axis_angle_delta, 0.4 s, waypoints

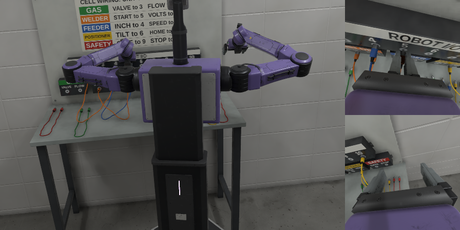R 555 -224 1109, 79 18 -59, 23 -97 0, 94. L 553 377 1032, 68 17 -72, 24 -97 0, 15. Base. Camera -1446 -211 1628, 90 16 -41, 15 -99 -6

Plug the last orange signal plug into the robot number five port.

right position: 0.1 0.0 0.0
left position: 1.4 0.4 0.0; rotation: -0.17 -0.98 0.01 0.4; gripper: 0.0
base: 0.0 0.0 0.0
